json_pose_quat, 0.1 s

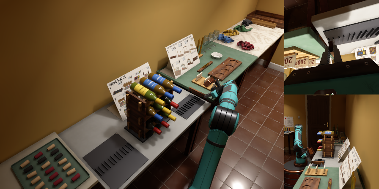R 498 -732 76, 66 5 -75, -8 100 0, 13. Base. Camera -64 462 1085, 57 -52 -64, -66 -75 1
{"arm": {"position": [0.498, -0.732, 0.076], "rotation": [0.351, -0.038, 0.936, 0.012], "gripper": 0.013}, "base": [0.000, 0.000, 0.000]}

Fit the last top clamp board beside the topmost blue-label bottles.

{"arm": {"position": [0.506, -0.698, 0.148], "rotation": [0.352, -0.039, 0.935, 0.013], "gripper": 0.000}}
